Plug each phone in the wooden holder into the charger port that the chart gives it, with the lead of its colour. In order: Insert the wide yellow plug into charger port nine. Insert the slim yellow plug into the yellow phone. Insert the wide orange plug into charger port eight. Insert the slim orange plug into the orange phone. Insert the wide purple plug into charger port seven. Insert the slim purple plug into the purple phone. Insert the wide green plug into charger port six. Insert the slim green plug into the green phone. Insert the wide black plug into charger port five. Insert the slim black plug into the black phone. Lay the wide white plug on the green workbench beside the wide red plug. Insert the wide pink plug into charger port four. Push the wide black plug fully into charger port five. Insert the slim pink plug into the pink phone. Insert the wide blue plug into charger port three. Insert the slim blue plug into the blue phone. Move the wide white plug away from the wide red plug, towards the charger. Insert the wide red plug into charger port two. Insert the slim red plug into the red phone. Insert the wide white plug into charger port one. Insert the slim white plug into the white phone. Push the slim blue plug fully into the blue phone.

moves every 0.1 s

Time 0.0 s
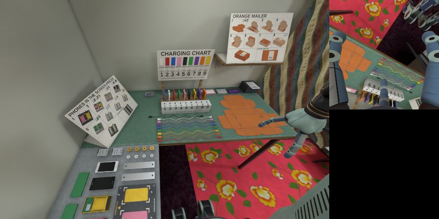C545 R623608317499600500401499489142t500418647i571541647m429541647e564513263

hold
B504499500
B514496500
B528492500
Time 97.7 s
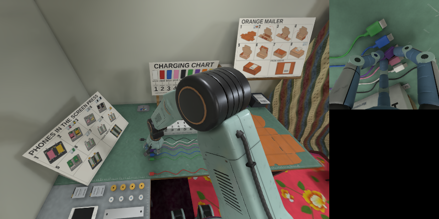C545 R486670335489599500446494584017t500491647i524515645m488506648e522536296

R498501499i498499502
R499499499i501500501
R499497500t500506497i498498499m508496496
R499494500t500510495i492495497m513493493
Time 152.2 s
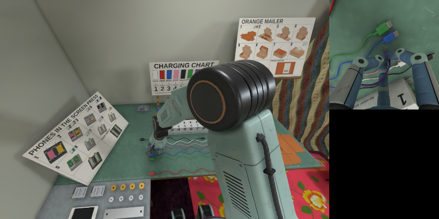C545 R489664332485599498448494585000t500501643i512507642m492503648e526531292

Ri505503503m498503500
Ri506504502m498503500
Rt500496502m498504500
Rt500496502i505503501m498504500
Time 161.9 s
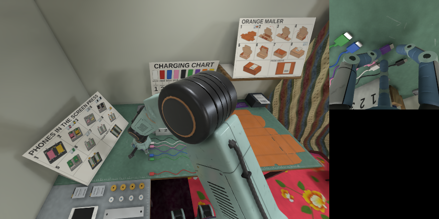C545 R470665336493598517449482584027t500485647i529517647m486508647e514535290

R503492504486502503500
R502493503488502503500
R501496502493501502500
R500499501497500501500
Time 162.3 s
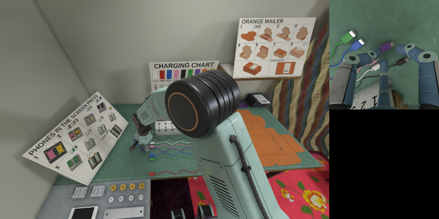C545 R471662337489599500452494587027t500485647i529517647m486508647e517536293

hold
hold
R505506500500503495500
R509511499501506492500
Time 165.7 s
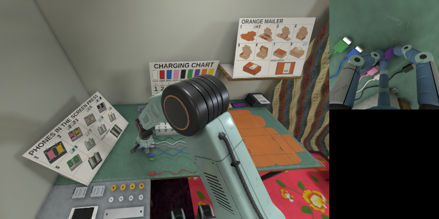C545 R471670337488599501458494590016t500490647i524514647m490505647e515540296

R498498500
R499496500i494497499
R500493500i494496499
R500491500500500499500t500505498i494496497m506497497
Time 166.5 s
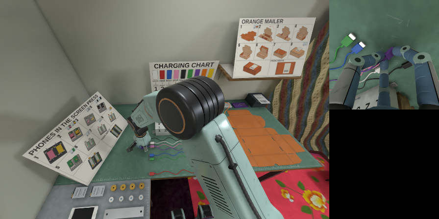C545 R471666337504600499457502590012t500493646i522514648m492505646e511541294

R499496500499500477500t500509495i486491493m512493493
R499496500499500476500t500510495i484490492m513492492
R499497500499500477500t500511495m514492492
R499497500498500476500
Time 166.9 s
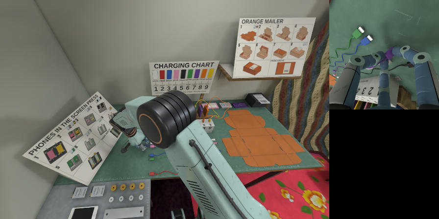C545 R472664337537593497461518590011t500494646i522514648m493504646e500551295

R500499500498500476500
R501501499498500477500
R501502499499500481500
R502502499499500485500
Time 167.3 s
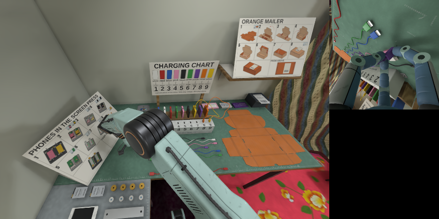C545 R473663337565576495469532589011t500494646i523514648m493505646e490567296

R501502499499500491500t500508495i485491493m511493493
R500501500500500497500t500507496i487491494m510494494
Ri488492494m509494494
hold
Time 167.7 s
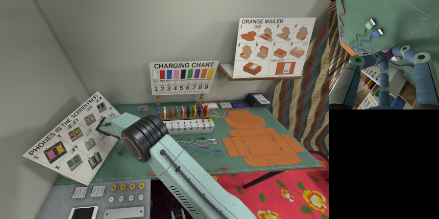C545 R473663337571570495472535589011t500494646i523514648m493504646e487572297

hold
R500503500
R500506500
R500506500
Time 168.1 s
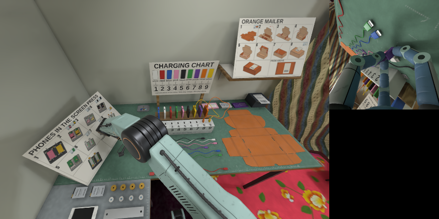C545 R473665337571570495472535589011t500494646i523514648m493505646e487573297

R499505500
R497504500
R496505500t500509496i486491494m512494494
R494505500500500503500t500510495i485491493m513493493
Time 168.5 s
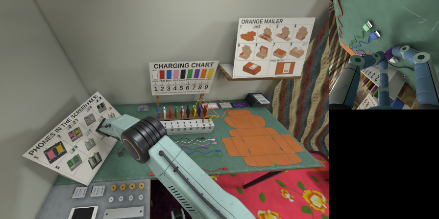C545 R472665337571571495472535589009t500494646i521513647m494502645e486575297

R494505500500500508500t500511494i484490492m514493492
R498501501501500515500t500507497i491495496m509495495
R501498500502500522500t500506497i494496497m508495495
R503497500502500526500t500508496i493496497m509494494
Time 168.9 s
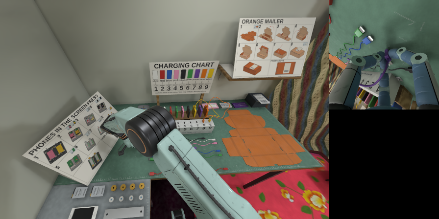C545 R471667337551586496464525590004t500494646i516509645m494504646e492563297

R503498500502500526500t500509495i491495496m511493493
R503499500502500526500i491494495m512493492
R503499500501500524500t500510494i491494495m512492492
R502499501501500515500t500507497i495497498m508495495
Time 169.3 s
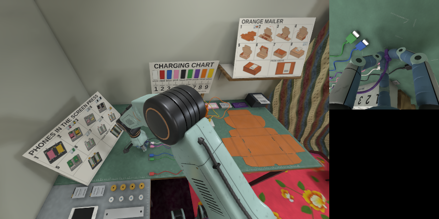C545 R471667337518598499458509590004t500495646i515509645m494504646e505546295

Rt500507496i494497497m509494494
R499500500i495497498m508495495
Rt500507496
Rm509494495
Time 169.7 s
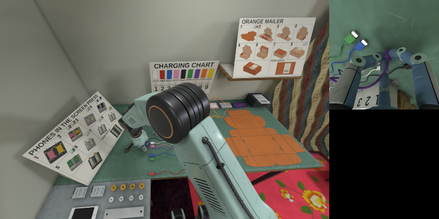C545 R471667337516599499458508590004t500495646i516509645m494504646e507545295

Ri494496497
hold
hold
R500498500t500512494i488493494m515491490
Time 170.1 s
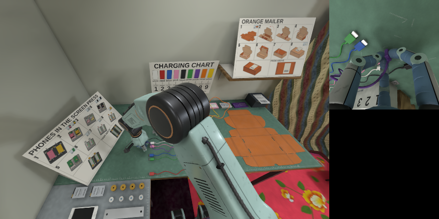C545 R471666337516599499458508590004t500495646i516509645m494504646e507545295

R500494500t500518489i481489488m522487483
R500483500500499501500i480488487m522486482
R502471500t500518488m522486482
R509458500500498501500
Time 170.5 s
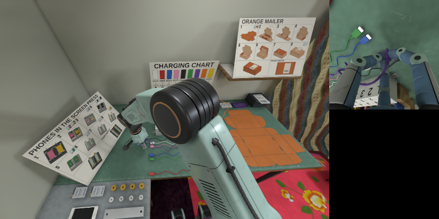C545 R472657337515599500457507590002t500495646i515509644m495504646e510540292

R515449500500497502500
R519446500499497502500t500519488i479488487m524485481
R522446500499497502500t500521486i476486484m526484478
R526449501500496502500t500524483i474485481m529482474
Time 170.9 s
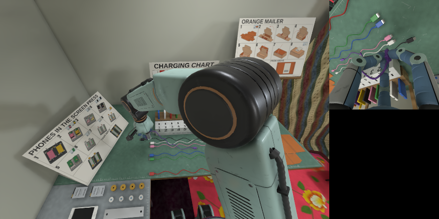C545 R481634337511599500452505588002t500496646i514508644m495504646e522527284

R530450500500496502500t500525482i473484479m530481472
R535454500499497502500
R539458501499497502500
R542460502500497501500i473484480
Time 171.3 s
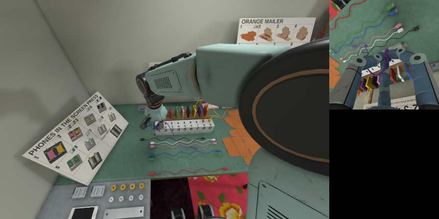C545 R494616337507600501448503585002t500496646i514508644m495504645e536517273

R543462501500497501500
R544463501500497501500
R546463501
R547464501500499500500
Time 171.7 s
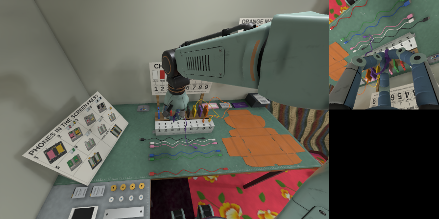C545 R516597337504600501444501583002t500496646i514508644m495504645e546512261

R547467501
R549470502
R551474502
R554480502
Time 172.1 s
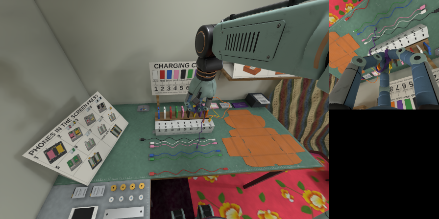C545 R538585338504600501444501583002t500496646i514508644m495504645e551510253

R556487503
R558493504
R559498504
R560500504
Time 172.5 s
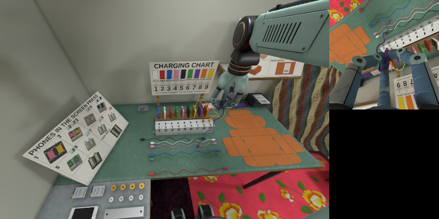C545 R563582339503600501444501583002t500496646i514508644m495504645e551510252

R560501504
R559501504
R558501504499500498500
R555500504
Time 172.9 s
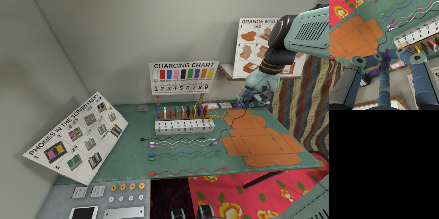C545 R585582340504600501444501583002t500496646i514508644m495504645e554511258

R549501503
R544501503
R540501503
R535501503
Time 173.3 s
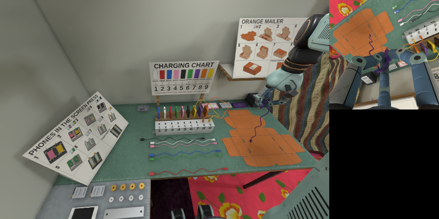C545 R606582341504600501444502583002t500496646i514508644m495504645e559513265

R531501502
R525501501
R522500501t500520487i479487486m524485480
R517500501t500518489i481489489m522486483
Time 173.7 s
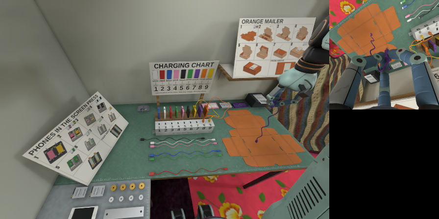C545 R617582342504600501444502583002t500496646i514508644m495504646e564515270

R512502501
R505509500i481489488
R499516500
R492522500
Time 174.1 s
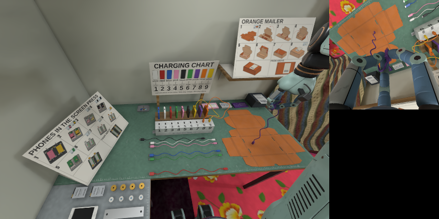C545 R618587342505600501444502583002t500496646i514508644m495504646e565516271

R486525500
R477524499
R468521498t500520486i478487485m525484479
R458522498t500523484i475485482m527483475
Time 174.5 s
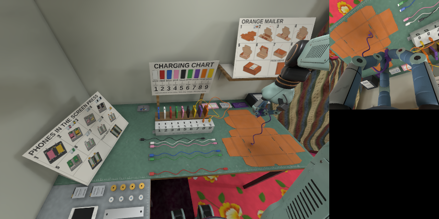C545 R607597341505600501444502583002t500496646i514508644m495504646e562515269

R452526498t500525482i472484479m530481472
R452529499
R454532501
R456534505
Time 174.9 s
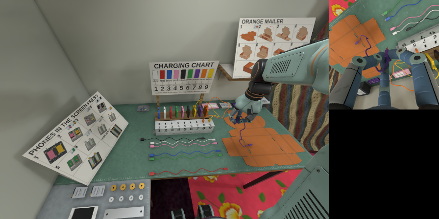C545 R589609341506600500444503583002t500496646i514508644m495504646e556513266

R457535510
R460533520
R465528531501500501500
R469524540
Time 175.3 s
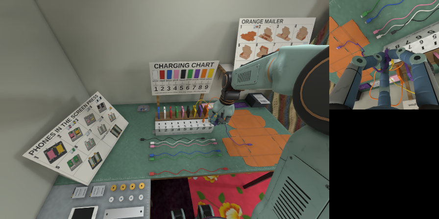C545 R569624351506600500444503583002t500496646i514508644m495504646e555517275

R472520546
R474519548
R476520546
R483524534
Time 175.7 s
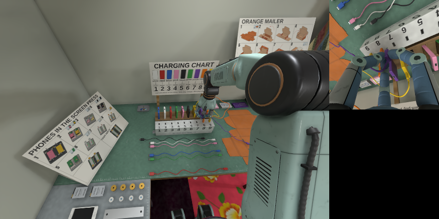C545 R558633371505600500444503583002t500496646i514508644m495504646e553527293

R490527521
R496524509
R500518503
R501510501t500522484i475486482m527483475
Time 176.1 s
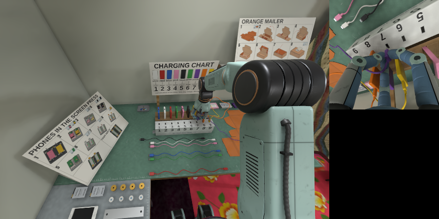C545 R557643375505600501444502583002t500496646i514508644m495504646e552534300

Rt500518488i481489488m522486482
hold
Rt500518489
R500500500500501500500
R500505500501504498500
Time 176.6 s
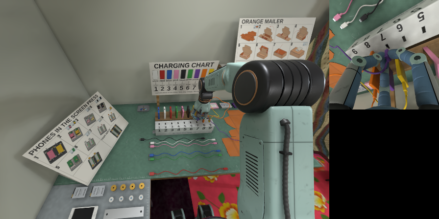C545 R557643375505600501444502583002t500496646i514508644m495504646e552534301

R500510500502507497500
R500509500501505498500
R501506500500502499500
R501504500
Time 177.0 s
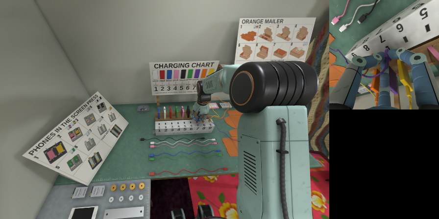C545 R557646375508600502450502587002t500495646i514508644m495504646e551535302

R500504499
R499503499
R500503500
Rt500520486i478487485m525484479
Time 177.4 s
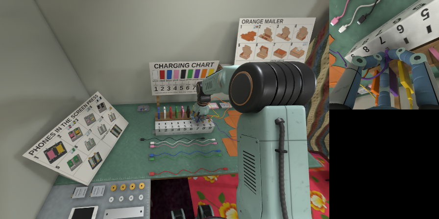C545 R557647375508600502450502587002t500495646i514508644m495504646e551535302

Rt500523484i475486483m527483476
R500502500t500525482i473484480m530482472
hold
R500502500500499500500
